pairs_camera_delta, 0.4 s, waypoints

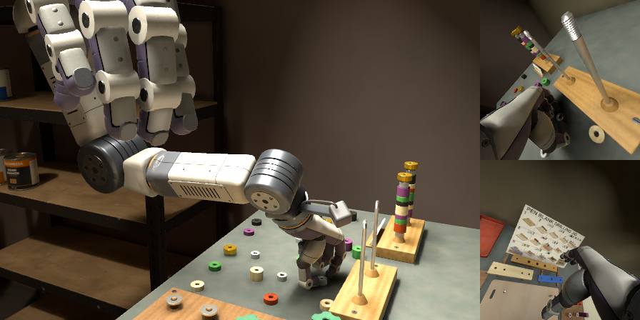R -73 -34 257, 0 97 25, 69 18 -70, 96, tips 15 -12 123, 21 106 124, 4 106 125, -13 107 122, -28 104 102. L 135 204 752, 0 97 25, -72 17 -67, 13, tips 17 -27 106, 17 -67 108, 6 -43 74, -10 -40 66, -22 -39 60. Camera 387, 0 -97 -25

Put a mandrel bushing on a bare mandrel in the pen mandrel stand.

R: position x=+0 y=+0 z=+0 | L: position x=+0 y=+4 z=+1 grip=-1 thumb thumb_x=+0 thumb_y=-2 thumb_z=+0 index index_x=+0 index_y=+2 index_z=+0 middle middle_x=+0 middle_y=+0 middle_z=+0 ring ring_x=+0 ring_y=+0 ring_z=+0 little little_x=+0 little_y=+0 little_z=+0
